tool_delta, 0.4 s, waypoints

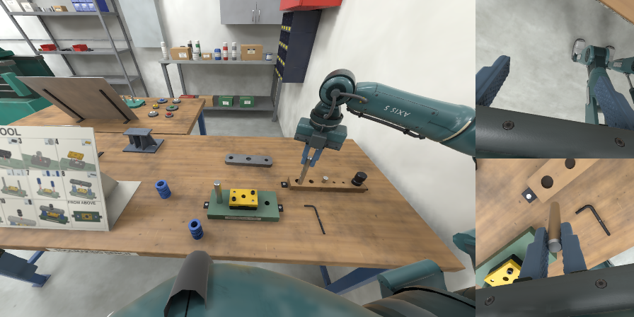R 210 317 349, 1 100 0, 89 0 -45, 15. L -433 340 69, 0 100 0, 98 0 22, 97. Base. Head -13 41. Camera 474, 0 66 75, 100 0 0

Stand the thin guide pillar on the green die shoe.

R422445506500500500492 L500500500 B500500500 E500500
